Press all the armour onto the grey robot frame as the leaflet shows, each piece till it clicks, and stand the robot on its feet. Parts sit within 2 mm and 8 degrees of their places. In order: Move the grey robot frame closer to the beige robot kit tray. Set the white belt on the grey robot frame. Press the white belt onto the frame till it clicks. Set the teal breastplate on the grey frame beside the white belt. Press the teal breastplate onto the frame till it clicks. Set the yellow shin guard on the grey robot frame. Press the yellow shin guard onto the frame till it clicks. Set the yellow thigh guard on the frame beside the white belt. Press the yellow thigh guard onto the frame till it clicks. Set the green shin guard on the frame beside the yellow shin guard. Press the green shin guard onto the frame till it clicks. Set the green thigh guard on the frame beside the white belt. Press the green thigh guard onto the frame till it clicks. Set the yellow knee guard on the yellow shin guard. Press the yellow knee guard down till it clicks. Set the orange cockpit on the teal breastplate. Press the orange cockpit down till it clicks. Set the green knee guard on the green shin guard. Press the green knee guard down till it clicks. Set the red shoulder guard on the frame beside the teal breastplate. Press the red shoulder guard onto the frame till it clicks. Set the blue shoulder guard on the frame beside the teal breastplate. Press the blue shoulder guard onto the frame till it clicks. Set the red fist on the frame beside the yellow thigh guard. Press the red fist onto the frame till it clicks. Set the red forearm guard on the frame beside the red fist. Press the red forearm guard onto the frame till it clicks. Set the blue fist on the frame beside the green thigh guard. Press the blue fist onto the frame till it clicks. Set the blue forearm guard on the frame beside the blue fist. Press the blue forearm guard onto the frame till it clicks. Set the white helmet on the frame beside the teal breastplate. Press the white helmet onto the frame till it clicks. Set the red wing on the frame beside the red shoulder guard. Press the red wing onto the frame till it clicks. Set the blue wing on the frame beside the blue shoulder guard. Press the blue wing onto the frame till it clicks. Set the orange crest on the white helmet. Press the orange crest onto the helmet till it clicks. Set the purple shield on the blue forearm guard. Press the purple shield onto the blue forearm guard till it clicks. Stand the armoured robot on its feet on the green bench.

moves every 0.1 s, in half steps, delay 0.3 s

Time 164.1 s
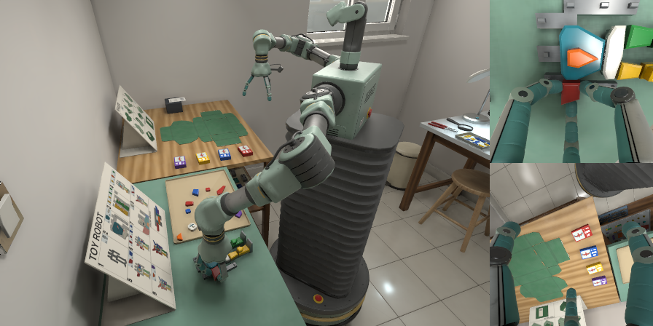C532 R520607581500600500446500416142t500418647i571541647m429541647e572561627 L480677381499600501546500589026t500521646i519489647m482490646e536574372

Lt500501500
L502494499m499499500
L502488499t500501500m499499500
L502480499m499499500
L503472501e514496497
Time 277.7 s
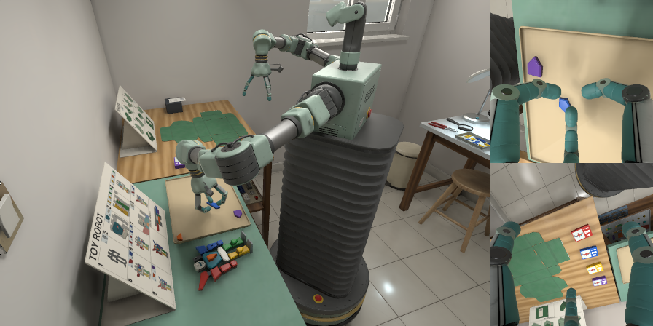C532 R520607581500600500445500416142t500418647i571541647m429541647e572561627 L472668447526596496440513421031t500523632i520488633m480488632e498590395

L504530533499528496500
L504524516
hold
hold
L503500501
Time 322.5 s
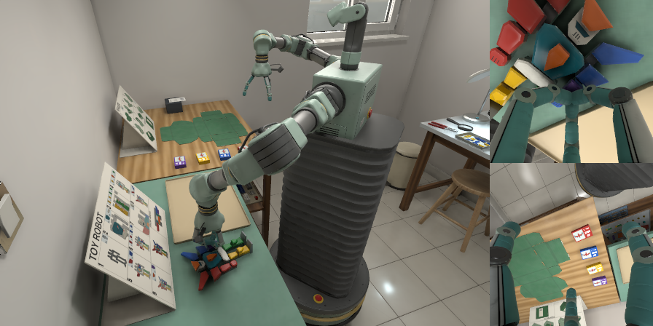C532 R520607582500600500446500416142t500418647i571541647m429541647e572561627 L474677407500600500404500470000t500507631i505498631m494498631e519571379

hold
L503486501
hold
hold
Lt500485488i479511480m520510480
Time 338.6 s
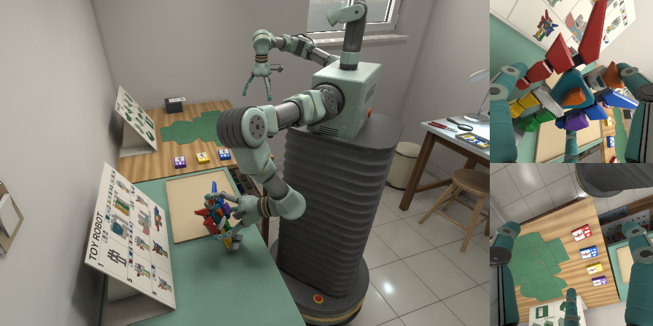C532 R520607581500600500446500416142t500418647i571541647m429541647e572561627 L481649413411539524462408510127t500571647i562463647m438464647e502564392

L520504486513520527500
L516504487511516523500
L513502489509512518500i484508503
L511502489508510514500
L508500493506508510500
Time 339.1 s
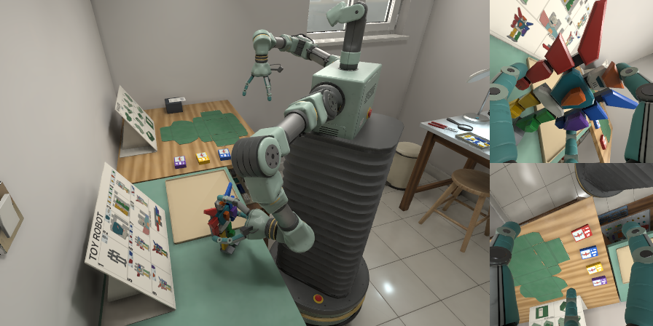C532 R520607581500600500446500416142t500418647i571541647m429541647e573561627 L486650410411510545491400504128t500570647i562463647m437463647e510579384

Li485507503
Li485507502
hold
Lm516507503
hold
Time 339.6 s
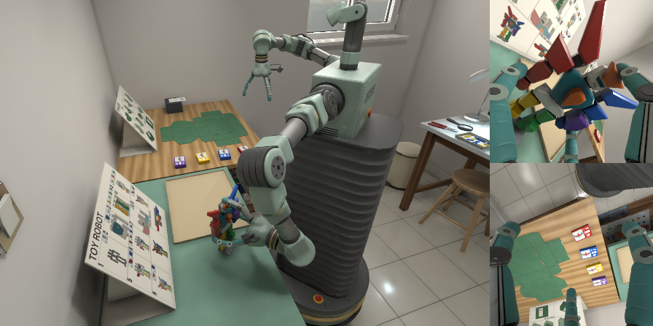C532 R520607581500600500445500416142t500418647i571541647m429541647e573561627 L488650409414501551499400500127t500570647i562463647m437463647e513585382

hold
hold
hold
hold
hold
hold
hold
hold
hold
hold
hold
hold
hold
hold
hold
hold
hold
Li484507503
hold
hold
Lt500496501
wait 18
L502500499
L502502499
L502504499
L503504501
L504502500
L504502500
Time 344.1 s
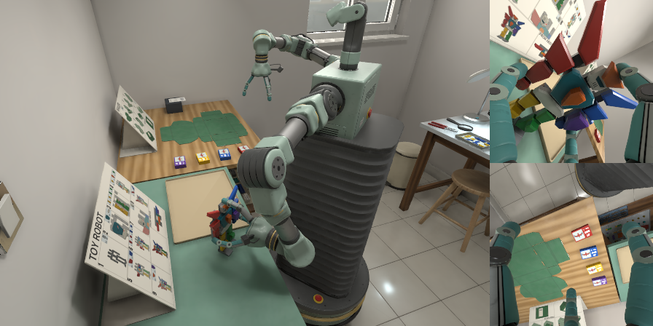C532 R520607581500600500446500416142t500418647i571541647m429541647e572561627 L488651408414500551500400500128t500571647i562463647m437463647e513585382

hold
hold
Li484506502
hold
hold
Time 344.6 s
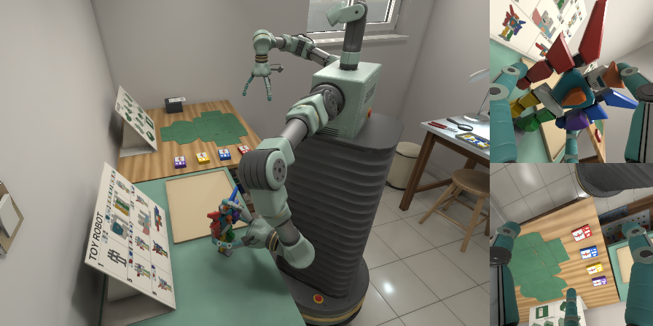C532 R520607581500600500445500416142t500418647i571541647m429541647e572561627 L488652408414500551500400500128t500571647i562464647m438464647e514586382

L503496501
hold
hold
Li486505502m515506502
Lt500498500i494502501m506503501
Lt500501500i501500500m499500500
Lt500502500i501499500m498499500
Lt500503500i502499500m497498500
Lt500504500i503498500m497498500
Lt500508500i506496500m495497500
Lm496497500
Lm497498500
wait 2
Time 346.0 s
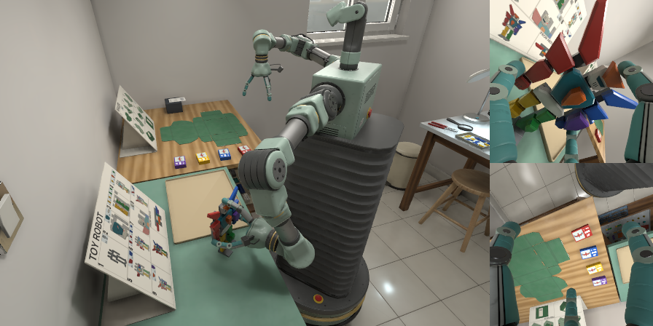C532 R520607581500600500445500416142t500418647i571541647m429541647e572561627 L488652409414500551500400500139t500577647i567461647m432461647e514586382

hold
L506496498
L511494496
L523494489
L534496482
L549496472
L559496464
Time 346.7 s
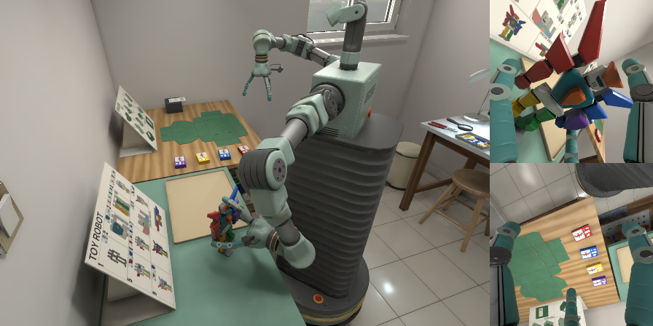C532 R520607581500600500445500416142t500418647i571541647m429541647e572561627 L488652408414500551500400500142t500582647i571459647m429459647e514586382

L561496463
L553498471
L536498482
hold
hold
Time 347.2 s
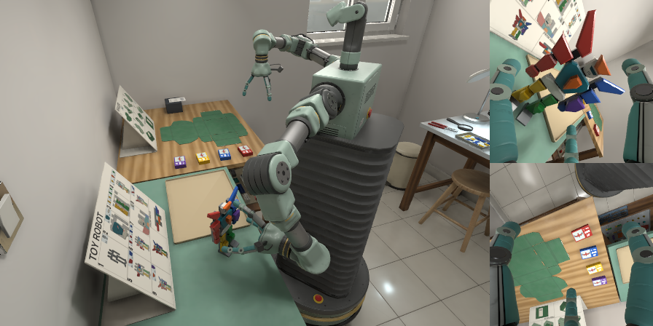C532 R520607581500600500446500416142t500418647i571541647m429541647e572561627 L498651403414501551499400500142t500582647i571459647m429459647e516589381

hold
hold
hold
hold
hold
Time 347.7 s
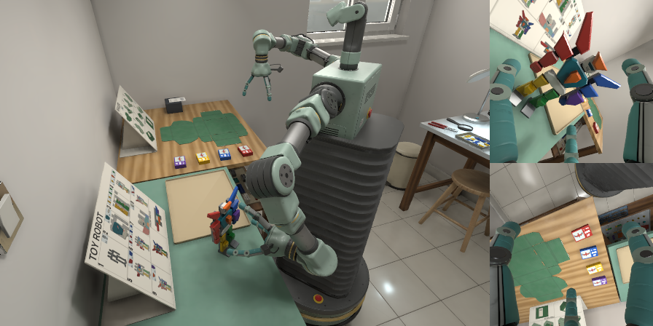C532 R520607581500600500445500416142t500418647i571541647m429541647e572561627 L501652401414500551500400500142t500582647i571459647m429459647e518590380

hold
hold
hold
hold
hold
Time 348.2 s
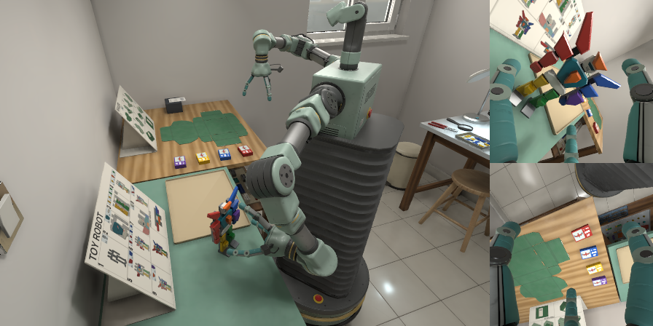C532 R520607581500600500446500416142t500418647i571541647m429541647e572561627 L501652401414500551500400500142t500582647i571459647m429459647e518591380

done
